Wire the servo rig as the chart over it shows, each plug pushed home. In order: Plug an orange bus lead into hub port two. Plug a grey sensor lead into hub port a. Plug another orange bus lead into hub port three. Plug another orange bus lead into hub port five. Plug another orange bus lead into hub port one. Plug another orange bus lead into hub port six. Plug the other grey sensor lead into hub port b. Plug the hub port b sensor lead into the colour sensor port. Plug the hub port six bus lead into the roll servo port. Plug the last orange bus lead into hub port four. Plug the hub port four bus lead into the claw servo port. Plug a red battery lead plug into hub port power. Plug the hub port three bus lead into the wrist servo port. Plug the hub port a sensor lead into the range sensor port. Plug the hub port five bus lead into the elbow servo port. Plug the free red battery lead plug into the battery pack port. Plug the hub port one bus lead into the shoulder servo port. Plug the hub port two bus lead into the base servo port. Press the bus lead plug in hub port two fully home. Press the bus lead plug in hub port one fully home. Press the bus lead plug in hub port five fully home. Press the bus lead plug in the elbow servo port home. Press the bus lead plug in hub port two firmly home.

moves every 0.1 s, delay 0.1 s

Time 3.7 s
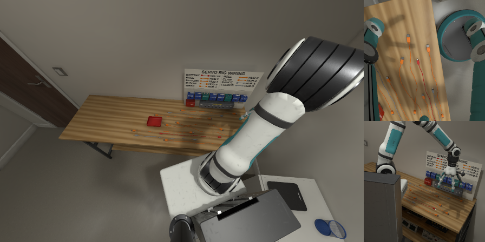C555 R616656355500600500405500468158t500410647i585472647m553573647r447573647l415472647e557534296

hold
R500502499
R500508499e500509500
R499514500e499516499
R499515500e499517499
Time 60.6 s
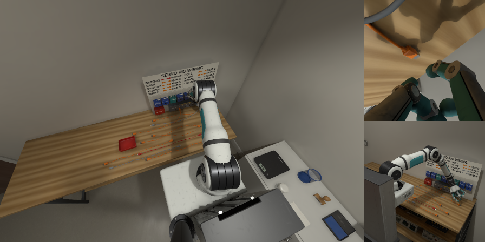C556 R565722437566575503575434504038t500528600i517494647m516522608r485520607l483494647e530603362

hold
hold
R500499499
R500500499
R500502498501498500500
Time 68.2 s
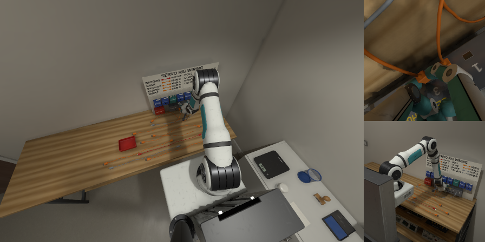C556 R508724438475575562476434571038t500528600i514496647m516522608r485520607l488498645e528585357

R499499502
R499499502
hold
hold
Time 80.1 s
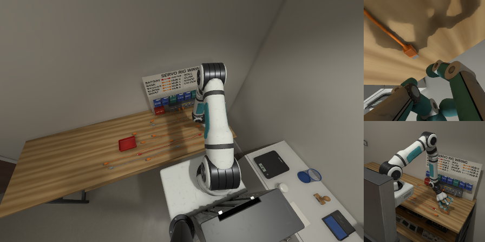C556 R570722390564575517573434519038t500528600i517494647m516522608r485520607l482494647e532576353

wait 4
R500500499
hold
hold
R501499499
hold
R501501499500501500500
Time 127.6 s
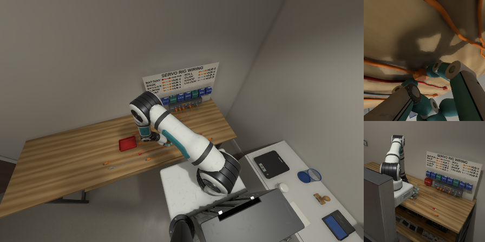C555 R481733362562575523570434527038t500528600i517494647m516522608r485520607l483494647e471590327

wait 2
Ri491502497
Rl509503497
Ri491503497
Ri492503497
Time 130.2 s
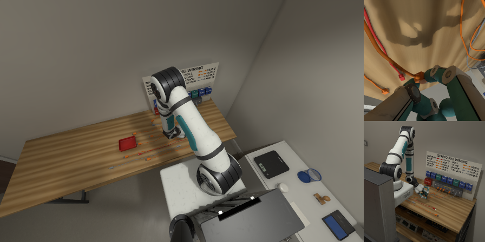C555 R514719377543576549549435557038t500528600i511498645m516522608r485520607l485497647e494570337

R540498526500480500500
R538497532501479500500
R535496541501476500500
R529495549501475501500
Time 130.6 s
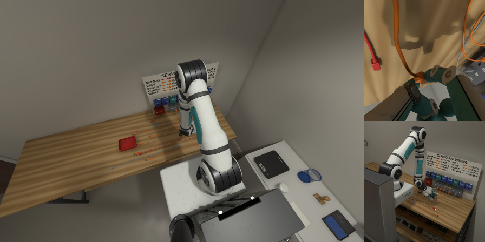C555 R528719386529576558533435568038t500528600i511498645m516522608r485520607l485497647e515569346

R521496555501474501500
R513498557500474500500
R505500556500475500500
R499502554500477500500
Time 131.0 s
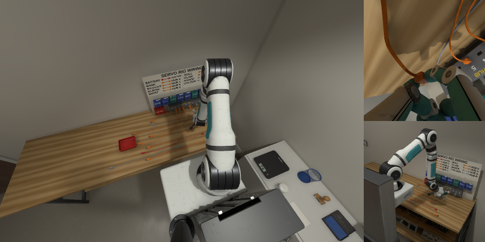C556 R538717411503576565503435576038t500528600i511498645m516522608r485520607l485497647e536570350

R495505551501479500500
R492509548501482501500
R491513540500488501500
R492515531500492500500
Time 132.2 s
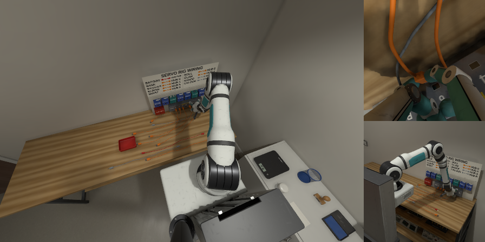C556 R533728444479576562476434571038t500528600i511498646m516522608r485520607l485496647e543589359

R499497500501499498500
R499495501501498497500
R498493502502497496500
R498493502502497496500
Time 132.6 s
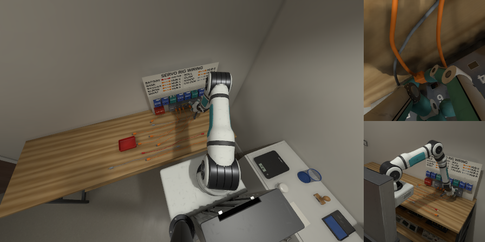C556 R533727444480575562473434570038t500528600i511498646m516522608r485520607l485495647e542589359

R498494502502498496500
R498496503501499497500
R498497504501499498500
R499499504
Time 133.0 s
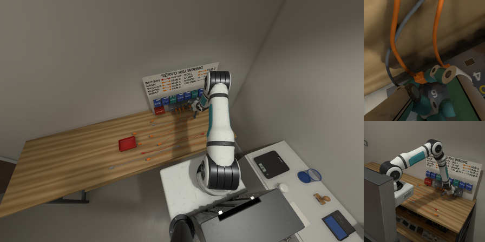C556 R532725446482575564467434568038t500528600i511498645m516522608r485520607l485496647e541587358

R499499503501500500500
R499499503
hold
hold
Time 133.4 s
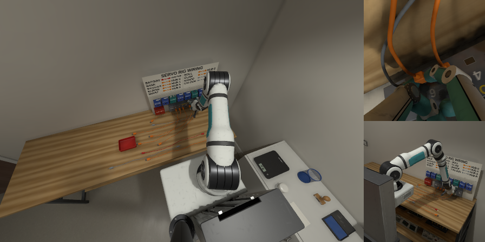C556 R531724448482574564466434567038t500528600i511497645m516522608r485520607l485496647e540588359

hold
R499498503502500501500
R499497504
R499497504503499501500
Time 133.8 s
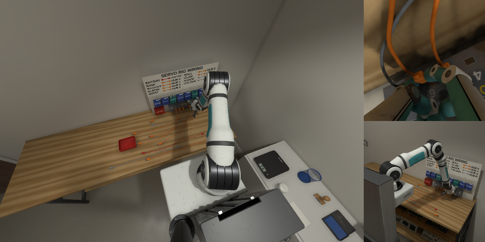C556 R531724448482574565467433566038t500528600i511497645m516522608r485520607l485495647e540588359

R499497505
R499497505502500501500
Rl507504496
Ri492503495
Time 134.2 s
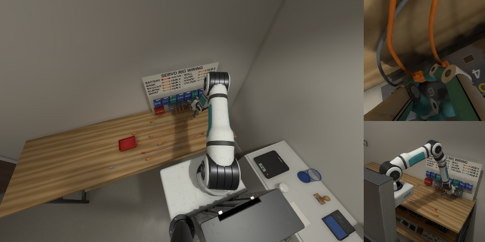C555 R531724449481572567467431565038t500528600i511496646m516522608r485520607l485494647e541589359

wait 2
R500498503
R500498502
R500498501
R500498500
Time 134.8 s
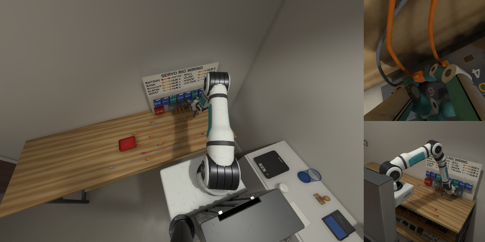C555 R531724449481572567467431565038t500528600i511496645m516522608r485520607l485495647e541589359

hold
hold
Ri506498500l495498500
Rl494498500
hold
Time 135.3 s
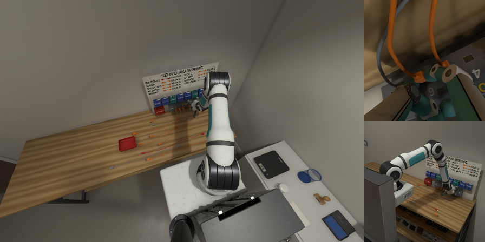C556 R531724448481572567467431564038t500528600i512497645m516522608r485520607l485495647e541589359

Ri506499500l493499500
Ri507500500l491498502
Ri508501501l489498504
Ri511501503l492499504
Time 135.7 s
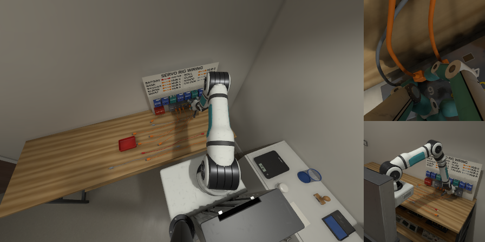C556 R531724449481571567467431564038t500528600i514495643m516522608r485520607l482494644e541589359

Ri512502505l495500503
Ri510503504l498500502
Ri507504503l500499502
Ri505504503l502498501
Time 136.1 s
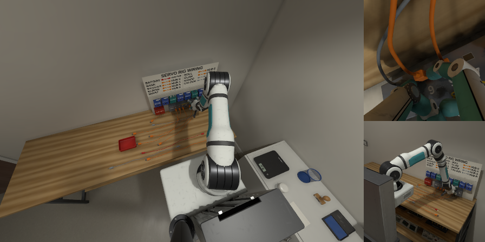C555 R531723449481572567467431564038t500528600i517495643m516522608r485520607l481496646e541589359

Ri502504502l502496502
Ri501504502l500495502
R500500500i501503502l498495502
R501501498499501501500i503501503l495497501
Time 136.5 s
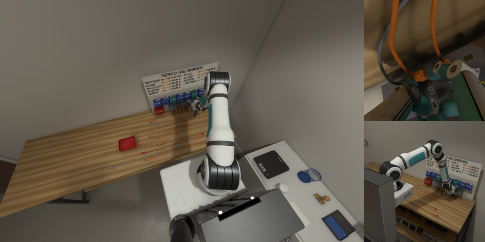C556 R531724449480572567467431564038t500528600i516496644m516522608r485520607l484493647e541589359

R502501495497502503500i506499503l494499500
R503502493496503504500i508496503l493502500
R505502491496503504500i506495501l496504499
R505502490496503503500i503496500l498504499
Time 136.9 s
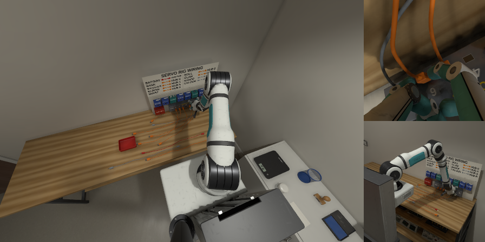C556 R532724447479573565471432567038t500528600i518497646m516522608r485520607l480492647e542588359

R504501492496502503500i498498499l501502500
R501500496498501502500i496500500l502499500
Rl502498501
Ri497501501
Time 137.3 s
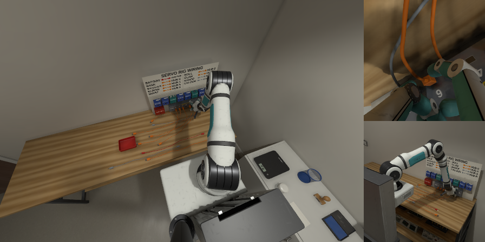C556 R533725444478575562476434571038t500528600i519494646m516522608r485520607l479496646e543587358

Rl501498500
hold
R501499499i499500500l500499500
Ri495501500l506502500
Ri494502500
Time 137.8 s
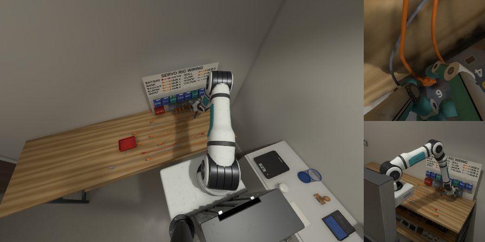C556 R533725444478575562476434571038t500528600i516495647m516522608r485520607l481494647e543587358

Rl506502500
Ri494502499l506502500
Rl506502499
Rl505502499
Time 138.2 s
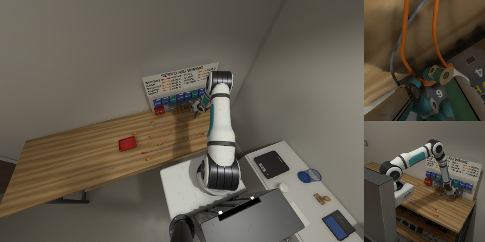C556 R533725444478575562476434571038t500528600i510497647m516522608r485520607l488496647e543587358

R500499499i497501499
Ri496501499l504501500
Ri495502499l506501499
Ri494502498
Ri493502497l508502497
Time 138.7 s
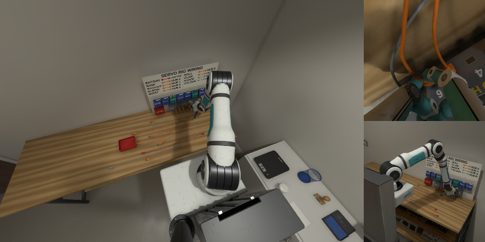C556 R533725444478575562476434571038t500528600i509497648m516522608r485520607l491497648e543587358

Ri494502496l509502495
Ri496501497l507501496
hold
R499499501
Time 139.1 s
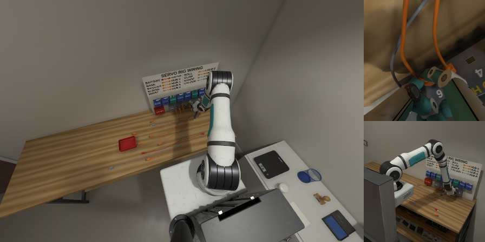C556 R533725444478575562476434571038t500528600i509497648m516522608r485520607l492497648e543587358

R499499501
R499499503
R498498505
R497498508
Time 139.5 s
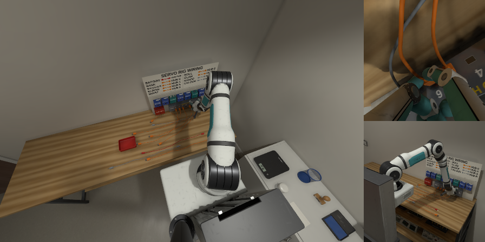C556 R533725445478576562476434572038t500528600i510496648m516522608r485520607l493495648e543588359

R497498509
R497498510i497504498l500504499
R496497511i495508497l498509498
R496497511i493512495
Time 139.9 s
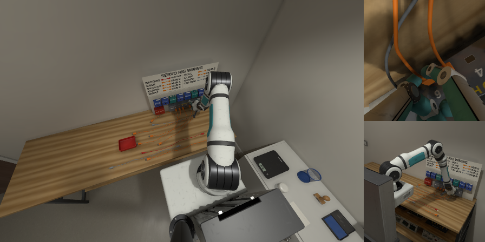C555 R532725447479576561476435572038t500528600i510492648m516522608r485520607l492492648e542589360

R497498511i491513493l500510497
Ri491513493l503511497
Ri491513493l505512497
hold
hold
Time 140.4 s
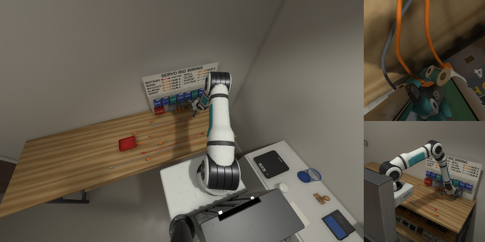C555 R531725448479576561476435572038t500528600i507495647m516522608r485520607l490495647e542589360

R498497508
R499497506
R500497504
R500497501
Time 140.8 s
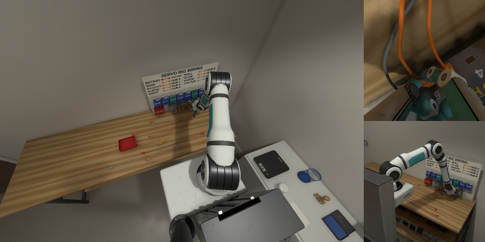C555 R532726447479576561476435572038t500528600i508497647m516522608r485520607l491497647e542589359

R501497500
R501497500i500499500l502499499
Ri500496500l504497499
Ri500494500l506495498
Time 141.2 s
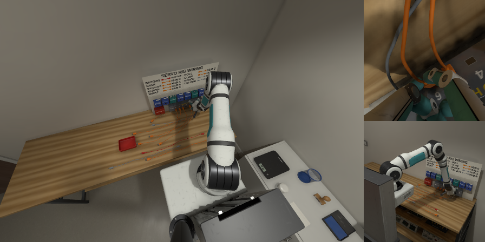C556 R532726446478576562476435572038t500528600i508498647m516522608r485520607l490498647e542588359

Ri498496499l507497497
Ri496499499l508500496
Ri494502498l508504496
hold
R500499497
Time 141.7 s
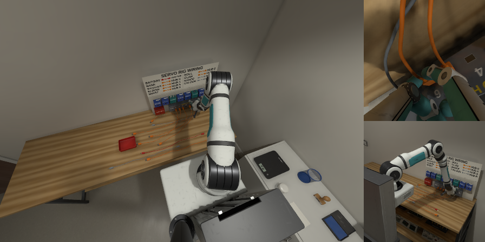C556 R532725446478575562476434571038t500528600i509494648m516522608r485520607l492495647e543588358

hold
R500499498
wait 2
Ri506498501l494498501
hold
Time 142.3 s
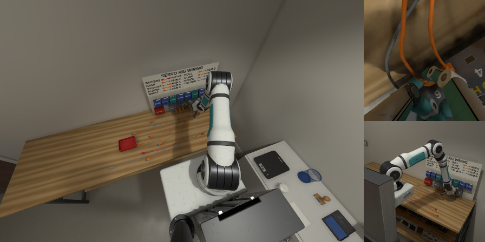C556 R532725445478575562476434571038t500528600i509496648m516522608r485520607l492497648e543588358

hold
Ri504499500l494498500
Ri501500499l496499500
Rl498500499
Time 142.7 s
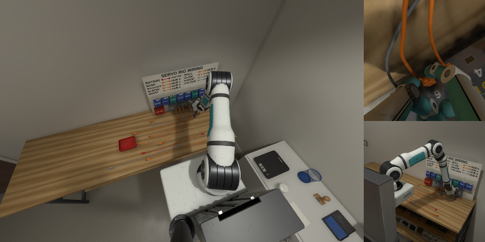C556 R532725445478575562476434571038t500528600i515494649m516522608r485520607l486495648e543588358

Ri501500499
hold
hold
Ri501500500
hold
R500499500
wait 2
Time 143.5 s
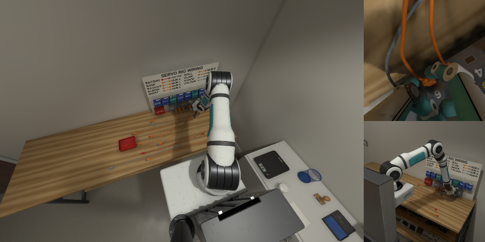C556 R532725446478575562476434571038t500528600i515495647m516522608r485520607l485495647e543588358

R501495496
R502490492
R503484485500502500500
R502480477500504500500
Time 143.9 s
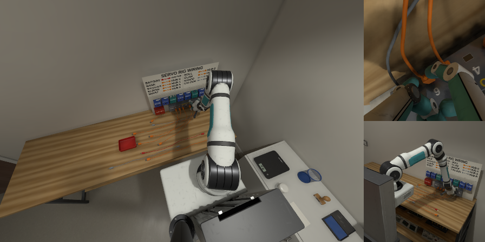C556 R533724444478575562476434571038t500528600i515495647m516522608r485520607l485495647e543586358

R496480468500508500500
R491483462500512500500
R488489461500515500500
R485495462500517500500
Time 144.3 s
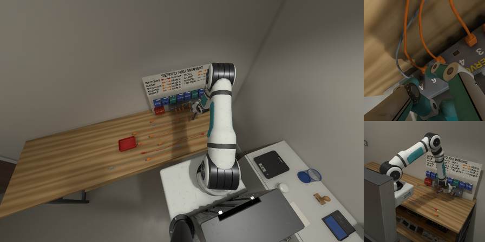C556 R531716432485575564484434574038t500528600i515495647m516522608r485520607l484495647e539574353

R484498463500518500500
R482499461500519499500
R481501457500521499500
R479501454500523500500
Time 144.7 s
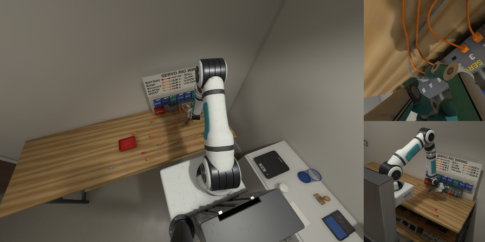C556 R525715416502575566503434575038t500528600i515495647m516522608r485520607l484495647e527569349

R478501452500524500500
R477501451500525500500
R477502450500525500500
R477502450500526500500
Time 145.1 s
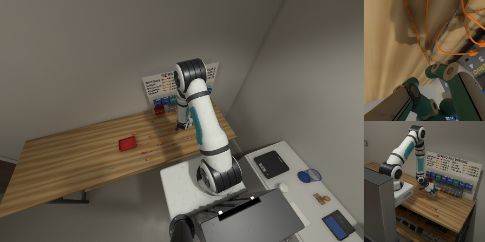C556 R516715396524575561528434570038t500528600i515495647m516522608r485520607l484495647e508567342

R477502451500526500500
R476502451499526500500
R476502451499526500500
R476503451500526501500
